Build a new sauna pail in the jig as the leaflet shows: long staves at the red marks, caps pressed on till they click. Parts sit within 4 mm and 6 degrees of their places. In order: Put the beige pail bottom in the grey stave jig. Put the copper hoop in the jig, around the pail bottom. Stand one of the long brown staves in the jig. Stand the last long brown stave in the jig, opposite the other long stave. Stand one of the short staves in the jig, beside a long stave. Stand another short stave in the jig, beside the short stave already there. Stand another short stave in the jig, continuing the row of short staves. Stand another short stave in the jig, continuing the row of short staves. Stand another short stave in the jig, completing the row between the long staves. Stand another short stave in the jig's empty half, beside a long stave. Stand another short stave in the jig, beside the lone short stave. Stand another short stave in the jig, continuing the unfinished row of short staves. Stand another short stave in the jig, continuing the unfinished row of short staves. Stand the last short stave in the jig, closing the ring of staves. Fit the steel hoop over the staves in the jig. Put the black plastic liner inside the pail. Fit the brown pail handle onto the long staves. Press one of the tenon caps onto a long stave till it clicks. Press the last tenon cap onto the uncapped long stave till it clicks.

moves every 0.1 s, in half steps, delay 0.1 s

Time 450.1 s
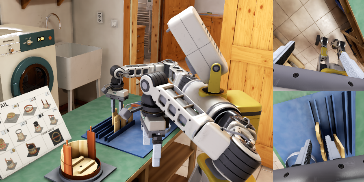C520 R479672640500600500415500552033e547619664 L514625462500600500481500598110e558598413

R500548500
R500552500
R500540500
R500518500
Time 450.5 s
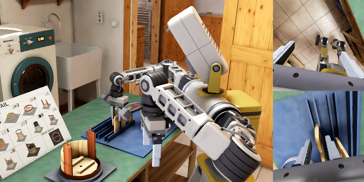C520 R479681640500600500415500552033e546619664 L514625462500600500481500598110e558598413

R500502500500500500467
hold
hold
hold
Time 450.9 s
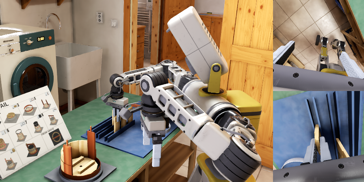C520 R479683640500600500415500552009e546619664 L514625462500600500481500598110e558598413

R498488500
R498470500
R500448498
R501428494
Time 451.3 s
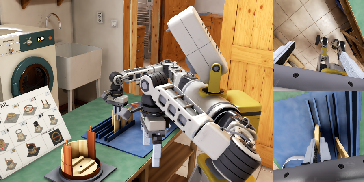C520 R478678640500600500415500552009e546618664 L514625462500600500481500598110e558598413

R506430468500508500500
R509446428500518500500
R515460397500524500500
R516466384500526498500
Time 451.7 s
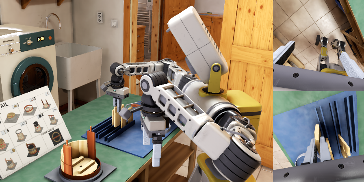C520 R480666632500600500418500557009e544617664 L514625462500600500481500598110e558598413

R517468381499528498500e439472479
R517468379498530500500e431460471
R511472377500530500500
R501476377500530500500
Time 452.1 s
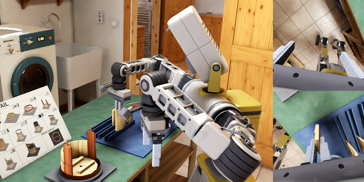C520 R483659606500600500432500573009e531611659 L513625462500600500481500598110e558598413

R489484376498532500500
R477492375498534500500e408454420
R464500378498534500500
R450508385498534501500
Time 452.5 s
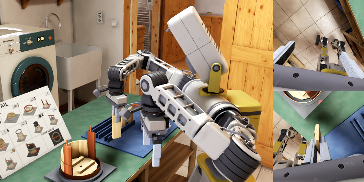C520 R481655576500600501453499588009e511601645 L514625462500600500481500598110e558598413

R438518390498532501500
R428524398498530501500
R421528403500530502500
R415532407500530502500
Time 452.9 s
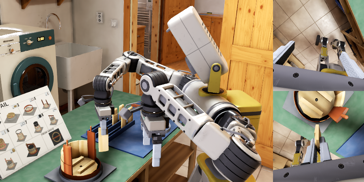C520 R467659553501600500475500597009e495598622 L514625462500600500481500598110e558598413

R415534411498530501500
R417532416498528501500
R431528430500522502500
R449520448500516502500
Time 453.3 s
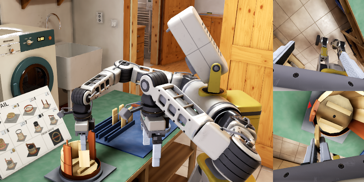C520 R450666534501600500496500600009e487603598 L513625462500600500481500598110e558598413

R466512471499510504500
hold
R494502501500502502500
hold
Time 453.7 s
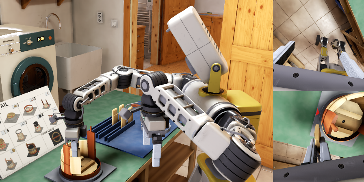C520 R445668528500600500502500600009e486606587 L514625462500600500481500598110e558598413

hold
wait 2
R498500501
hold
hold
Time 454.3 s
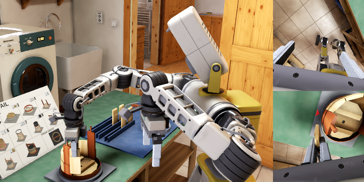C520 R445668528500600500502500600009e486606587 L514625462500600500481500598110e558598413

hold
R502504519
R504508534
R503512530500500498500
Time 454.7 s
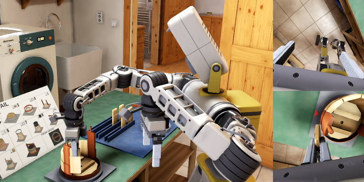C520 R445668531500600500502500600009e486606589 L514625462500600500481500598110e558598413

R500518516
R501524506
R500526502
R500520498
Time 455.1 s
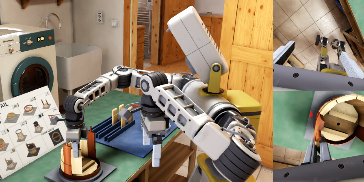C520 R445673534501600500502500600009e486608593 L514625462500600500481500598110e558598413

R501514496
R501514496
R500520500
R500526500
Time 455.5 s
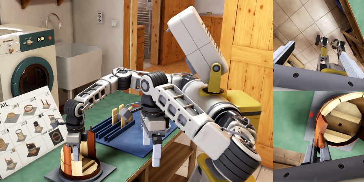C520 R445676534501600500502500600009e486610592 L514625462500600500481500598110e558598413

R500528500
R500522500
R500514502
R500508500
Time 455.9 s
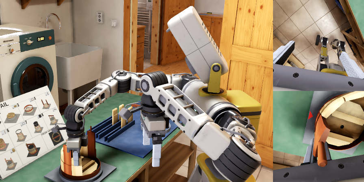C520 R445681534501600500502500600009e486613592 L514625462500600500481500598110e558598413

Re500496498
hold
hold
R500500500500500500517
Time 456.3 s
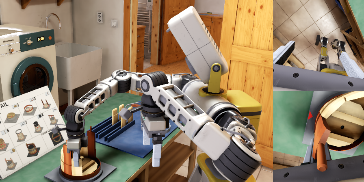C520 R445682534500600500502500600009e486612591 L514625462500600500481500598110e558598413

hold
hold
hold
R500496500
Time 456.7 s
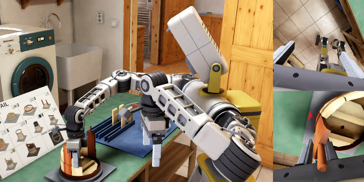C520 R445682534500600500502500600026e486612591 L514625462500600500481500598110e558598413

R500478500
R500452500
R499418504
R503394513500498500500
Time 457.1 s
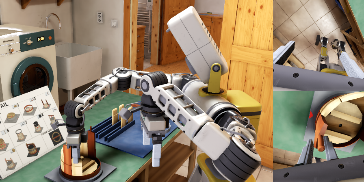C520 R445675534500600500502500600026e486610592 L514625462500600500481500598110e558598413

R510394544500490500500
R518412577500482500504
R523444607500476500500
R527476624500470498500
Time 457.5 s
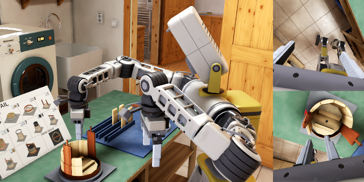C520 R447656543500600500495500600030e489599602 L514625462500600500481500598110e558598413

R530494631500468498500e543500618
R531498633500468498503e553502612
R531502633500468498500
R531506633500468498500
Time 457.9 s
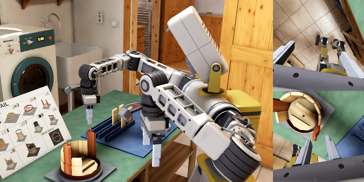C520 R453652570500600500473500596033e498598627 L513625462500600500481500598110e558598413

R531512633502468500500
R532516631502470500500
R530522629500470498500
R530526629500470498500
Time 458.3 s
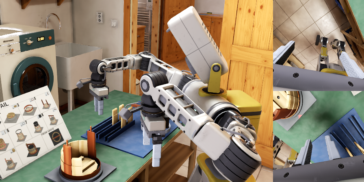C520 R461654602500600500449500586033e514604647 L514625462500600500481500598110e558598413

R530532629500470500500
R529534626502470500500
R529538626502470499500
R529540624502470499500
